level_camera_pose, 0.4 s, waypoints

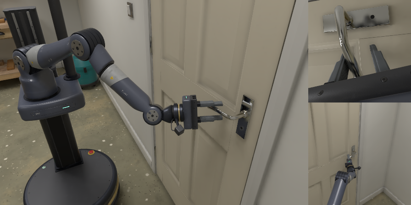R 206 428 639, 99 -9 -8, 7 98 -16, 41. Camera 1423, -2 52 85, 100 3 0
R552607410599491492507598484041

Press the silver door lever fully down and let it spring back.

R551603410600501491499600500040
